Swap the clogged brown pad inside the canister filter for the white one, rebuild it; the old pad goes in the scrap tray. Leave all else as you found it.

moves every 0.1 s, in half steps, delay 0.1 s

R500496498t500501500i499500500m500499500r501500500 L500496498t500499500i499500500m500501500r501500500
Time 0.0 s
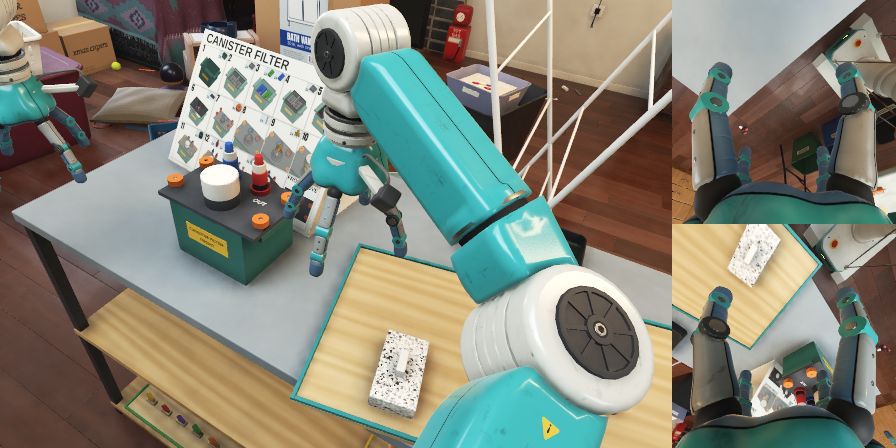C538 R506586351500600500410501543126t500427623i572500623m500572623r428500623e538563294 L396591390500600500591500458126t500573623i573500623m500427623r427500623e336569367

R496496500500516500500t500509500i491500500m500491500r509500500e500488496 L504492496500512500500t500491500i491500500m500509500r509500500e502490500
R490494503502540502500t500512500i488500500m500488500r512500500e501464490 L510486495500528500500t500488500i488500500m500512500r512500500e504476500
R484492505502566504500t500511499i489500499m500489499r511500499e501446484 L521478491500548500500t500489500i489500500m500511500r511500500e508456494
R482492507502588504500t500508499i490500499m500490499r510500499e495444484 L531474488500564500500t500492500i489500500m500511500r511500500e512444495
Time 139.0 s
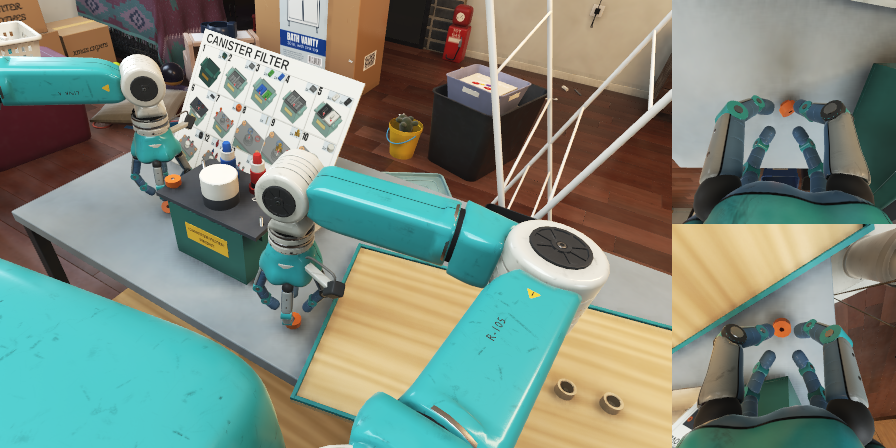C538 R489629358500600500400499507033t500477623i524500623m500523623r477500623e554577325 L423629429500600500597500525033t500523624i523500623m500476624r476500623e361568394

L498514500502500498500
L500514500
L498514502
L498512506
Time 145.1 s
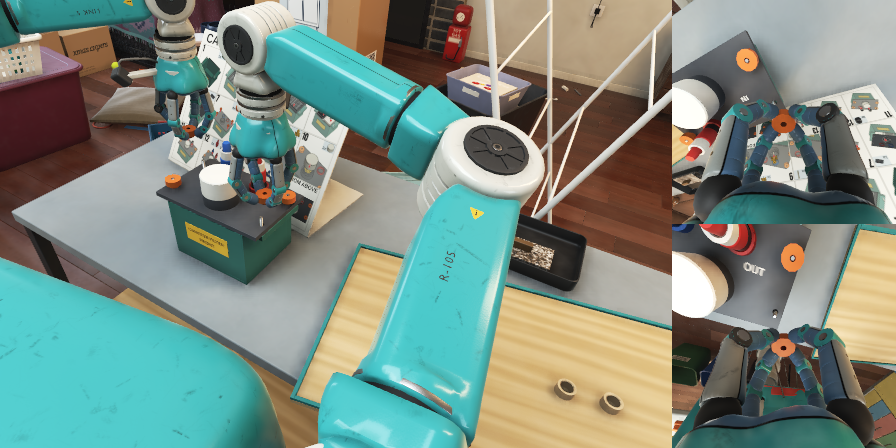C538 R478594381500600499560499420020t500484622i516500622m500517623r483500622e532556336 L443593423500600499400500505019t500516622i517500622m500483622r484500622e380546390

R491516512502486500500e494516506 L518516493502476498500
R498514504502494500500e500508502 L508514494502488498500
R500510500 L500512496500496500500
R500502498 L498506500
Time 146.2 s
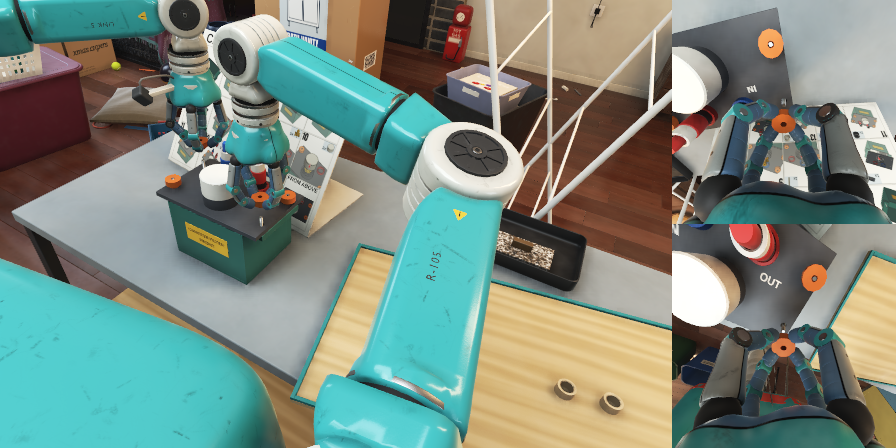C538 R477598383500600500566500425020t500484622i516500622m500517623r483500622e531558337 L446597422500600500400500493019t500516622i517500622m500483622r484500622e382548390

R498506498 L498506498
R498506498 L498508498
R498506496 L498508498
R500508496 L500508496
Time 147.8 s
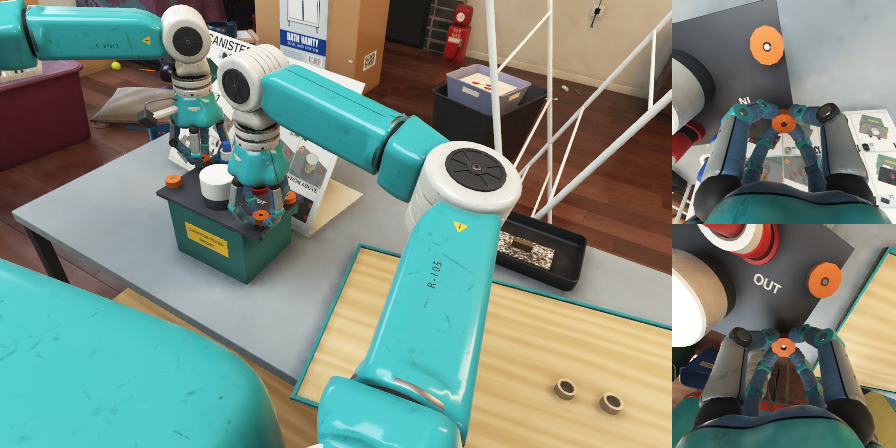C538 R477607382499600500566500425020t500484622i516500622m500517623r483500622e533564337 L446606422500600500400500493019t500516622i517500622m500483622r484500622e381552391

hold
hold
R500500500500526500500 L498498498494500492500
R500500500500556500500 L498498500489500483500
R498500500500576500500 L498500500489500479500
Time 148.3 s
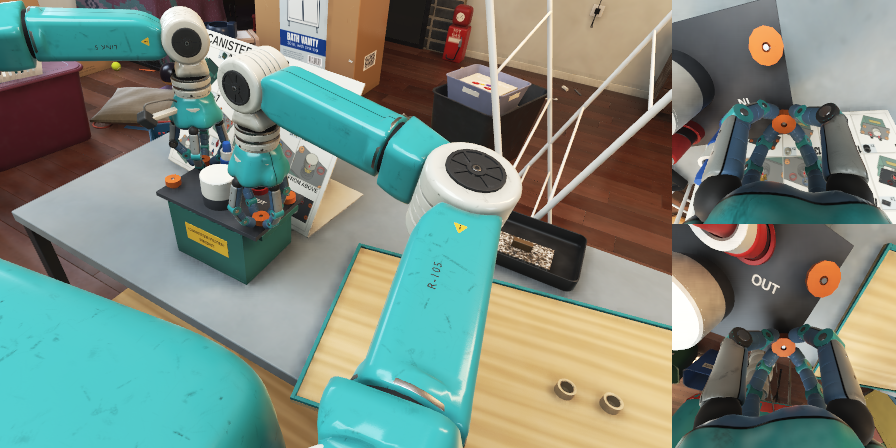C538 R477607382499600500555500416020t500484622i516500622m500517622r483500622e533564337 L446606422504600497400504493019t500516622i516500622m500483622r484500622e378553392

R500500500500586500500e502492498 L498500498489504481500
R500500500500590500500 L498500498495526488500
R500500500498592500500 L500500498504554492500
R500500500498592500500 L500500498510578493500
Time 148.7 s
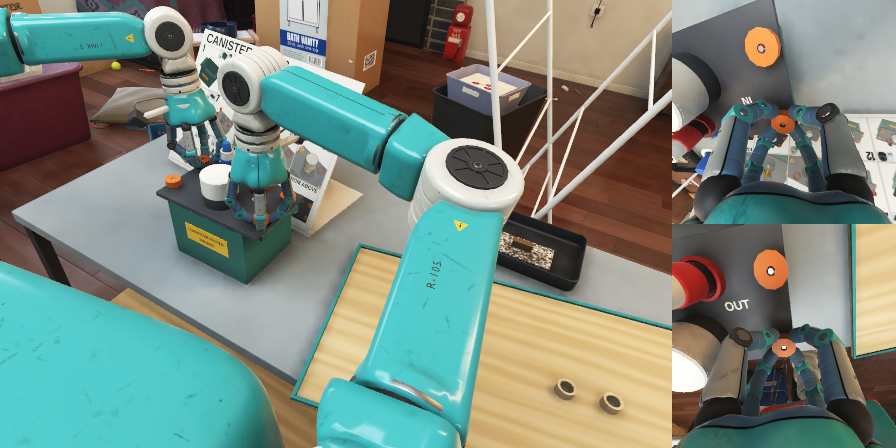C538 R477607382499600500494500400020t500484622i516500622m500517623r483500622e533562337 L446607422515599491401515507019t500516622i517500622m500483623r484500622e375556393

R498500500500592500500 L500500496513594491500
R498500500500592500500e498490500 L500500496515602491500
R500500500500592500500i491499496r510499495 L500500496515604489500
R500500500500592500500 L500500496515604489500
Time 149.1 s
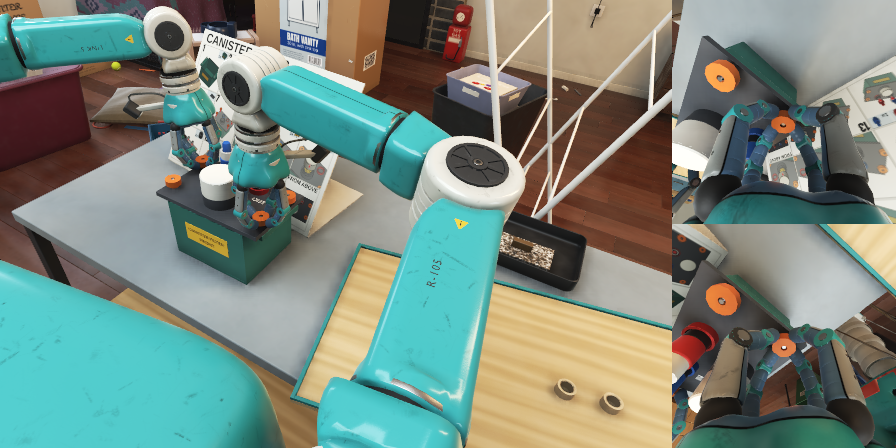C538 R477607382499600500431500427020t500484622i516500623m500517623r483500622e533561337 L445606422515599491431517570019t500516622i516500622m500483623r483500622e374558393

R500500500498590500500 L500500496515602491500
R500500500498592500500e496488500 L500500496515602491500
R500500500500592500500 L500500496515604491500
R500500500500592500500 L500500496515604491500i491501496m500511495r511501495
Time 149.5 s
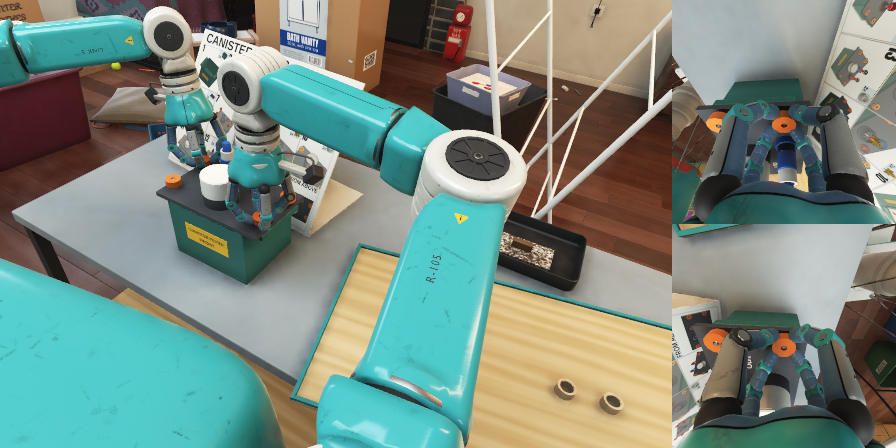C538 R477607382500600500401500487019t500484622i516500622m500517622r483500622e533559336 L445607422515598491501509600019t500516622i516500621m500483623r483500622e374561394

R500500500500592500500 L500500496515604491500
R500500500500592500500 L500500496515604489500
R500500500500592500500 L500500498515602489500
R500500502498590500500e498490498 L500500498515602491500
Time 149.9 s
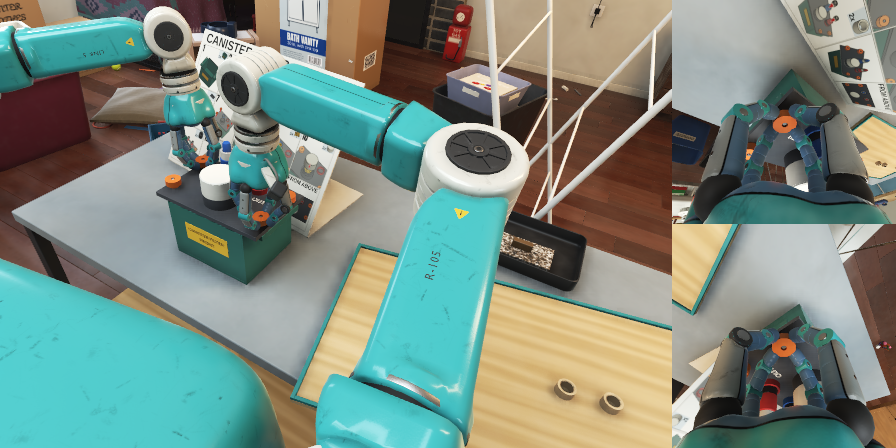C538 R477607382499600500415499553019t500484622i516500622m500517622r483500622e533558336 L445607422515598491571496570019t500517622i516500621m500484622r483500622e374563394

R500500502498592500500 L500500496515604491500i491501496m499509495r511501494
R500500500500592500500 L500500496515604489500
R500500500500592500500 L500500498515604489500i491501496m499509496r511501494
R500500500500592500500e498488498 L500500498515604491500i491501496m499509497r510501495
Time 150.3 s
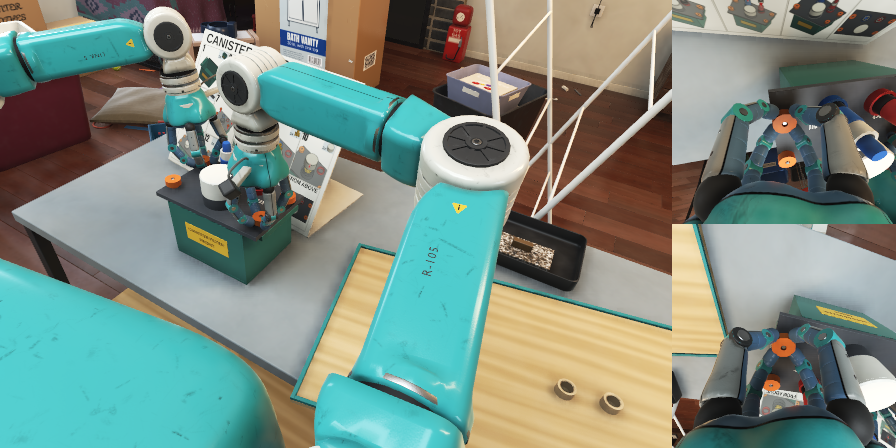C538 R476607382500600500468500595019t500484622i516500622m500516622r483500622e533555336 L445607422515598491599485499019t500517623i517500621m500484621r484500622e374565395

R500500500500592500500 L502500498515602491500i491501496m499508497r510501495
R500500500500592500500 L500500498515602489500i490502496r510502495
R500500500500590500500e496486498 L500500498515602489500i490502496m499509497r510502495
R500500500500592500500 L502500498515602489500i490502495m499509497r510502495
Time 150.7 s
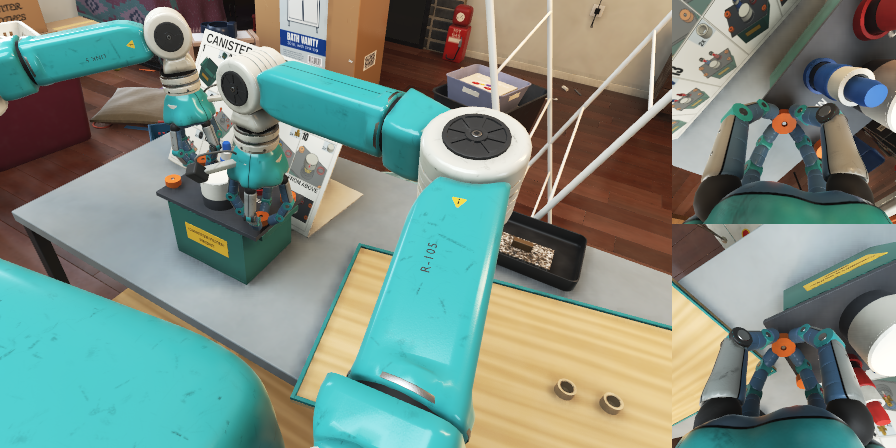C538 R476607382500600500536500593019t500484622i516500622m500516622r483500622e532552335 L445607422515598491568483429020t500517623i517500622m500484621r484500622e375567395

R500500500500592500500 L502500496515602491500t500492496i490502495r509502496
R500500500500592500500 L502500496515604491500i489502495r509502496
R500500500500590500500e494484498 L502500498515604489500i489502495r509502496
R500500500498592500500 L502500498515604489500i489502495r509502496
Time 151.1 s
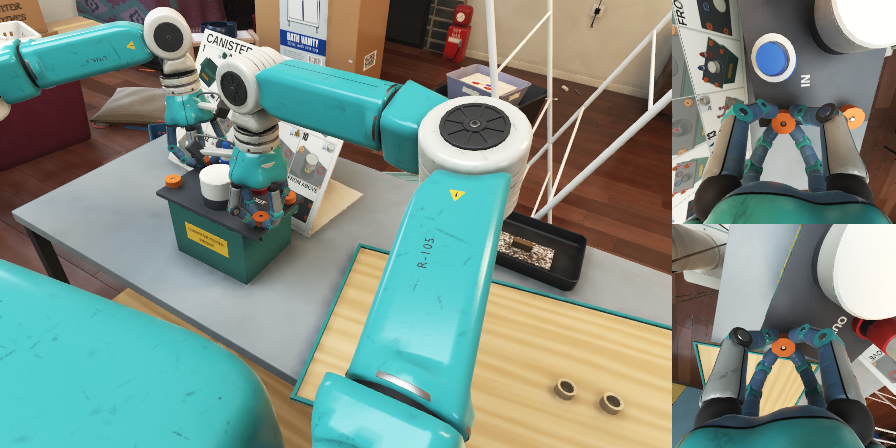C538 R476607382500600500587500549019t500484622i516500622m500516622r483500622e531549335 L445607422515599491497491400019t500516622i517500622m500483622r484500621e375568395

R500500500500590500500t500508496i491499496m501488495r510499496 L502500496515602491500i489502494r509502496
R500500498500590500500i491499497m501488495r510499496 L502500496515602491500i489502494r509502496
R500500498500586500500i492499496m501488494r511499495 L502500496515596491500i489502495r509502497
R500500500500554500500i491499496m501488494r510499495 L502500496508560492500i489502495r509502497
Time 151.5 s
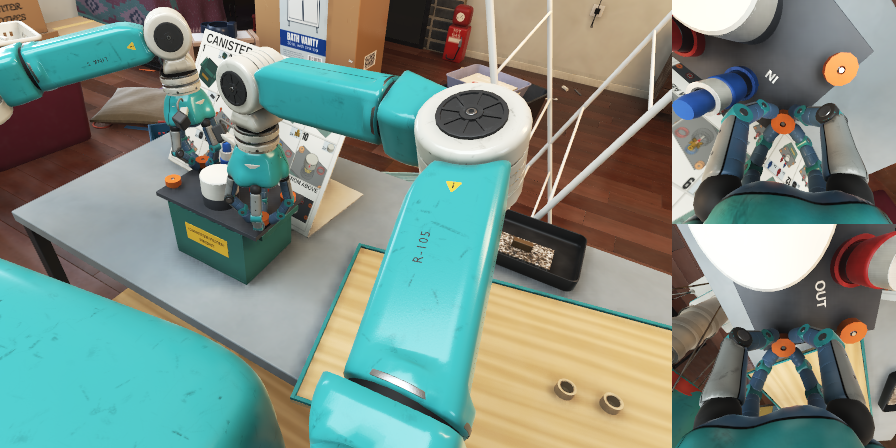C538 R477607382500600500599500483019t500484622i516500622m500517622r483500622e531547334 L445607422515599491429504430019t500516622i517500622m500483622r484500621e375569395

Ri491499496m501488494r510499495 L502500496502522496500i489502495r509502497
Ri492499496m501488494r510499495 Li489502494r510502496
R500500498500500500500i492499496m501488494r511499495 Li489502494m500511495r510502496
Ri492499496m501488494r510499495 Li489502494r510502496
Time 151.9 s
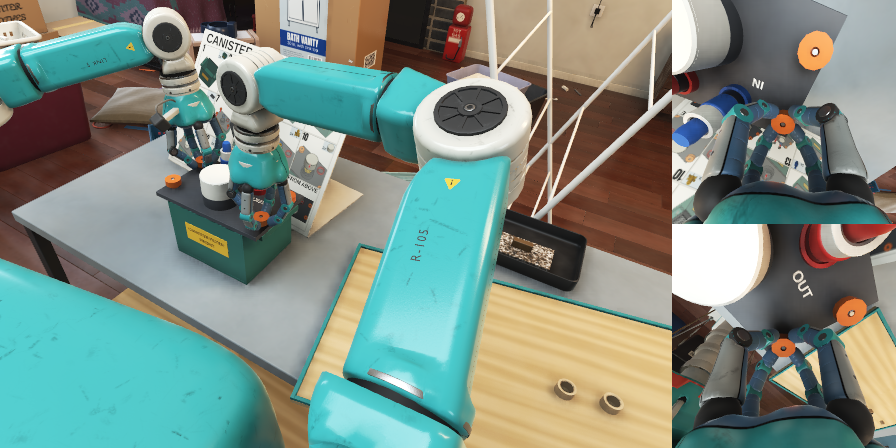C538 R477607382500600500595500468019t500484622i516500622m500517622r483500621e531547334 L445607422515599491417508444019t500516622i517500622m500483623r484500621e375569395

Ri491499496m501488494r510499495 L500498498500500500500i489502494r510502496
Ri491499497m501488495r510499496 Li489502494r509502496
Ri491499497m501488495r510499496 L500498498i489502494r509502497
Ri491499496m501488495r510499496 Li489502494r509502497
Ri491499496r510499496 Li489502494r509502497
Ri491499496m501488494r510499495 Li489502494r509502497
Ri492499496m501488494r510499495 Li488502494r509502497
Ri492499496m501488494r510499495 Lt500494497i488501494r509502497
Ri492499496m501489495r510499496 Li489501494m500510495r508501497
R498500500500492500500t500504498i496499498m500495497r505499498 L500498498498492500500t500497499i495501498m500505498r504501499
R500500500500480500500t500499500i500500501m500500501r499500500 L500500498496482502500t500500501i501500500m500499500r500500501
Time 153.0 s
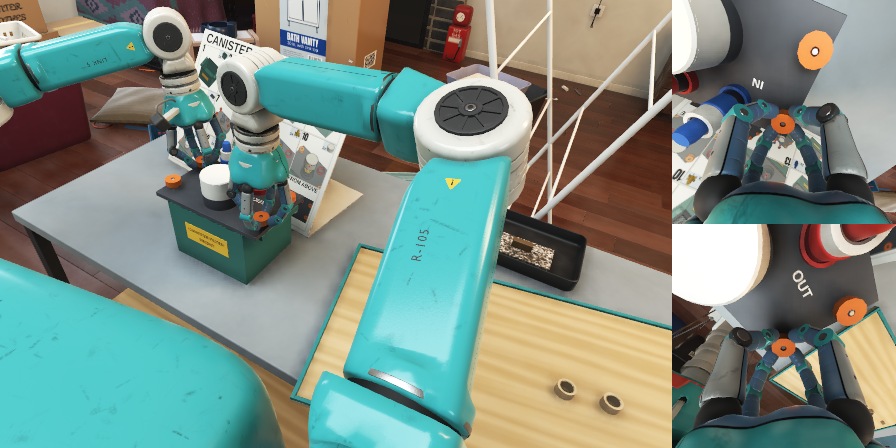C538 R477607382500600500595500470020t500484622i516500622m500517622r483500622e531547334 L445607422515599491419507442020t500516622i517500622m500483623r484500622e375569395

R500500498500452500500t500498500i502500500m500501500r498500500 L502500496492452504500t500502500i502500500m500498500r498500500
R500500498500414500500t500497500i503500500m500502500r498500500 L500498498488414507500t500503500i503500500m500497500r497500500
R500500498500392500500t500496500i504500500m500504500r497500500 L500496498485394509500t500503500i503500500m500497500r497500500
R500498498502386500500t500497500i503500500m500503500r497500500e504516504 L498492498483388509500t500502500r498500500
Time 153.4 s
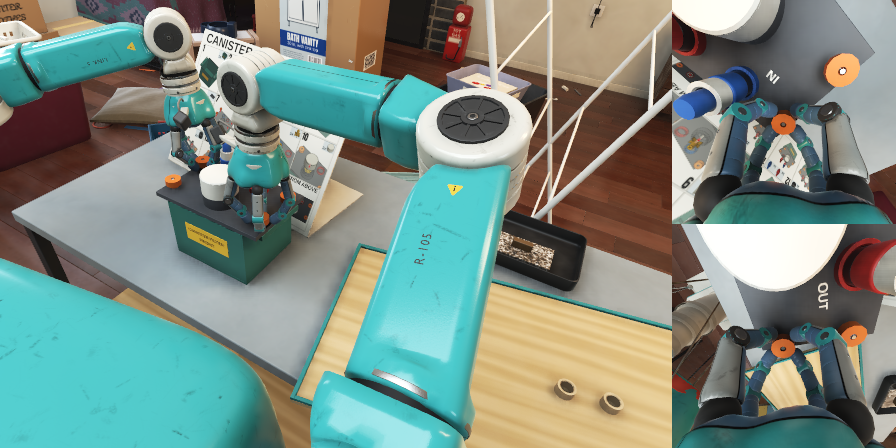C538 R477608382500600499597500526026t500480623i519500622m500520623r480500622e532550335 L446607422515599491462497408026t500519623i520500622m500480623r480500622e375569395

R498496498502386500500i503500500r499500500 L498492500483386509500
R498496498500386500500t500498500i503500500m500502500 L498494500483388511500t500502500i501500500m500498500r499500500
R500498500500386500500m500502500r499500501e502516504 L498496500483388511500t500502500i502500500m500498500r498500500
R500498498502386500500 L498498498483386511500t500503500
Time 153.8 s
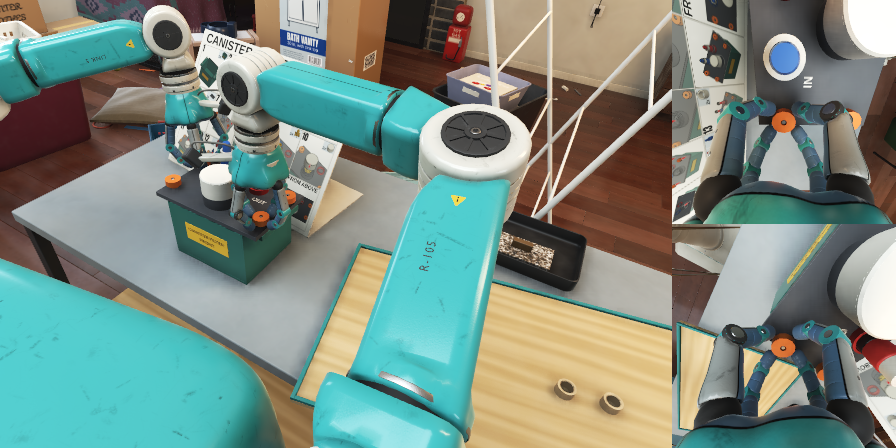C538 R477608383500600499543501590032t500477623i522500623m500522623r478500622e532554336 L445606422515598491546485412030t500522623i522500622m500478623r479500622e375567395

R498496498502386500500t500499501r498500501 L498498498483386511500i502500501r498500501
R500498498500386500500e500514504 L500498498483386509500
R500498500500386500500 L500498500483388509500
R498498500502388500500 L498496498483388511500m500499500
